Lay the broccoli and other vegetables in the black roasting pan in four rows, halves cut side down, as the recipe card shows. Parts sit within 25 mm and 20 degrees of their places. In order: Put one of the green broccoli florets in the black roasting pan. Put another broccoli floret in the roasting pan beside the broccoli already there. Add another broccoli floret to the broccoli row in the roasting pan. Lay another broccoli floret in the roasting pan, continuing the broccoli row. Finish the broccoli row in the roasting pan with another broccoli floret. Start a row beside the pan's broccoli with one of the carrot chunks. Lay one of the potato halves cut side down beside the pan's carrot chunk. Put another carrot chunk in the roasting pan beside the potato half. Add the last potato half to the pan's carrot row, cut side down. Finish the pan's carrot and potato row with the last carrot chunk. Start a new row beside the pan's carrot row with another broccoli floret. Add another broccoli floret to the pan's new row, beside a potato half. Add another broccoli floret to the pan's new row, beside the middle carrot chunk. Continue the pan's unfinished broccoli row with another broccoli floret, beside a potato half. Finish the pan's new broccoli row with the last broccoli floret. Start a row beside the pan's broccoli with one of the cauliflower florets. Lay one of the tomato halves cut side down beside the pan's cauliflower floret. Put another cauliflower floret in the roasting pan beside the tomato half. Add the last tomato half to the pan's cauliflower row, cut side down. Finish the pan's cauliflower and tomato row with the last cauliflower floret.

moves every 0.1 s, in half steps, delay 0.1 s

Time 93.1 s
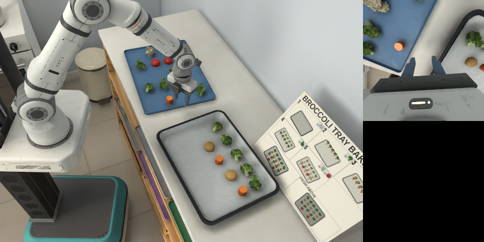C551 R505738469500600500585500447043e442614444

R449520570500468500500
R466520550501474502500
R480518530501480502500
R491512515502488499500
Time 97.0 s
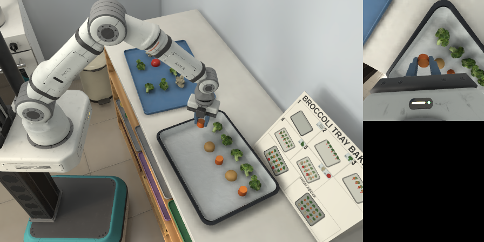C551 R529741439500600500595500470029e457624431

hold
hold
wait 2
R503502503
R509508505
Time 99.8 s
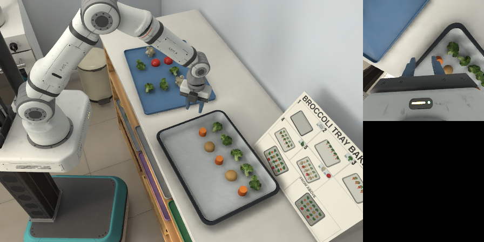C551 R518737459500600500595500467051e449618440

R435498595501506502500
R435500595500506500500
R437502595500506500500
R434506594501506502500
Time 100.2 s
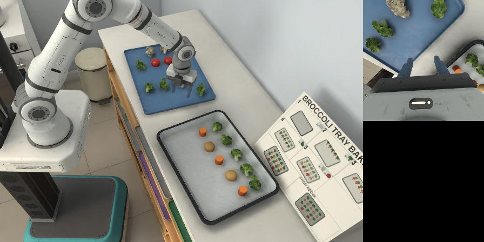C551 R504737480500600499593499463057e442616449

R436510593
R440514587503504501500
R447518578502506499500
R462520556500506500500
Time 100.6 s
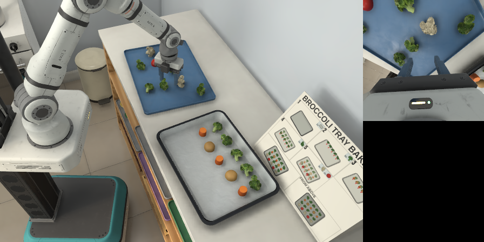C551 R492740498500600500591500460057e437616459

R476520536
R488514518503502501500
R494506507
R498502501
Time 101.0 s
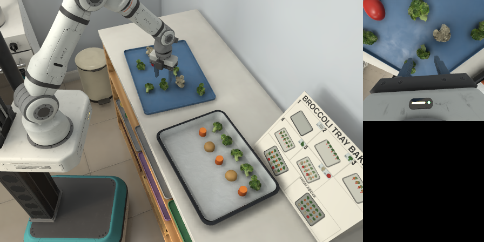C551 R488743503500600500591500458057e437618462

hold
R500500500
hold
R500502500
R502518499
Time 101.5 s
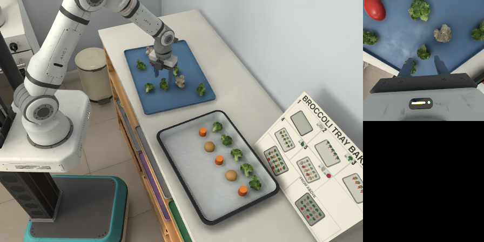C551 R488743503500600500591500458057e437618462

R503534497498498501500
R504538498
R502532499
R500526500
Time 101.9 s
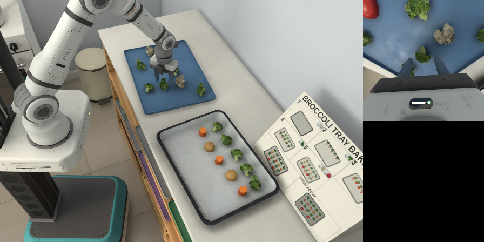C551 R489749503499600500591500459057e440621464

R499524498
R500522500
R500516500502500499480
R500510500
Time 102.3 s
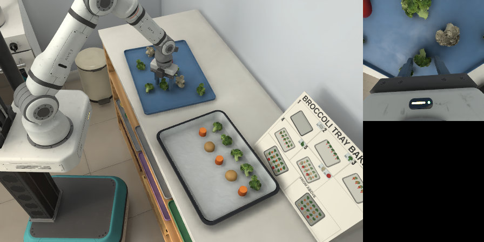C551 R489755503500600500591500459057e443624466

R500506500
hold
hold
hold
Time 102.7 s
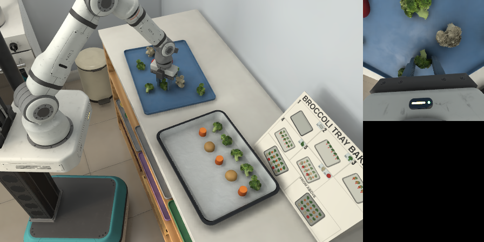C551 R489755503500600500591500459041e443624466

hold
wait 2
R500486500
R499468498
R501442493
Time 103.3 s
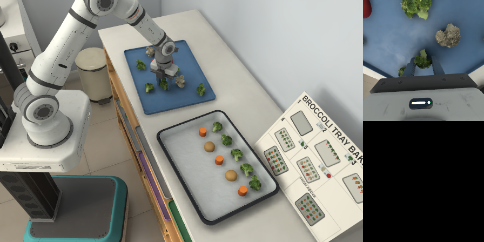C551 R489752503500600500591500459041e442623465

R507424484
R519426458498498501500
R533442428498494501500
R541464410500492500500
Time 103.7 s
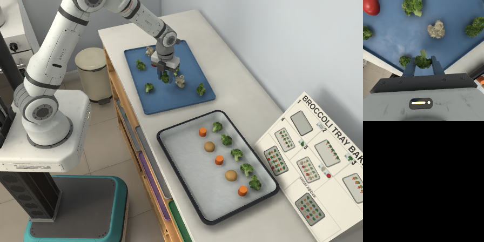C551 R492739497500600500592500460041e437617459

R544480402500490500500
R546492401499490498500
R546498401497490499500
R546500401497488499500
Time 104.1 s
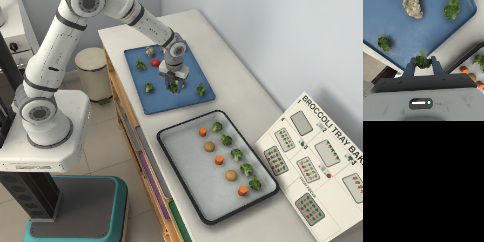C551 R502735473500600500595500467041e440613446

R546498401500488500500
R546500401500490500500
R546500401499490498500
R546500401497488499500
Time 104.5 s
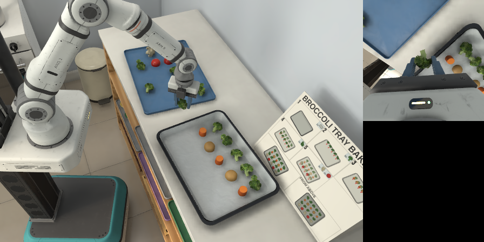C551 R511735455500600501597500474041e443614439

R546498399498488501500
R544500400500490500500
R544500402499490498500
R546500401499488498500
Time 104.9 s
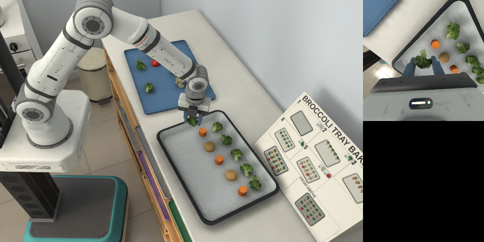C551 R522735431500600500599500484041e450617427

R546498401499488498500
R546500401498490501500
R544500402498490501500
R544500402499490498500
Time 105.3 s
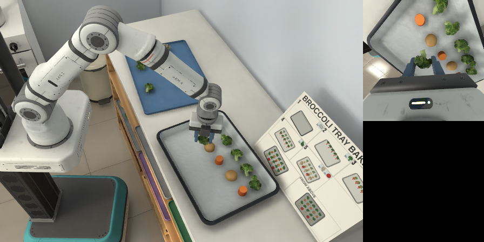C551 R530735413499600500600501491041e455621419

R546500401499488498500
R546502401499488498500
R544504402500490500500
R544508402500490500500
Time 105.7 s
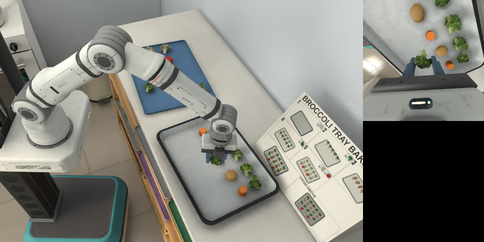C551 R540736392500600500600500499041e461628409

R543512405497490499500
R538520418497490499500
R531522433499492498500
R521520455
